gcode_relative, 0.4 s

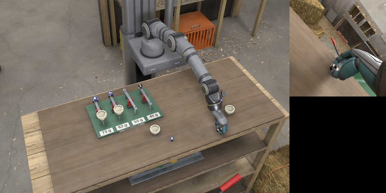R 726 66 25, 0 0 -100, 100 6 0, 19, tips 13 24 104, 20 56 105, 6 55 104. Base. Camera 1426 -585 1160, -65 25 -72, 37 93 -1

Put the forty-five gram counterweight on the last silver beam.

G91 G1 X-23.1 Y-22.1 Z44.1 A0.0 B0.0 C-7.2 S4.3
